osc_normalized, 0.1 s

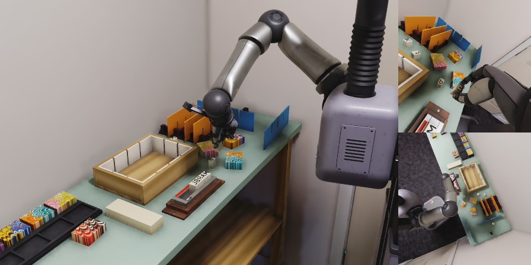R 409 -129 112, 23 -8 -97, -31 -95 0, 10, tips 13 22 104, 14 51 105, 6 37 53, -9 36 47. Base. Camera 86 1042 734, 28 -85 -44, -95 -31 -1

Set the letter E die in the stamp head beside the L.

[0.017, 0.064, 0.001, 0.000, 0.001, 0.175, 1.00, 0.000, 0.000, 0.000, 0.000, 0.000, 0.000, 0.000, 0.000, 0.000, 0.000, 0.000, 0.000, 0.000, 0.000, 0.000]
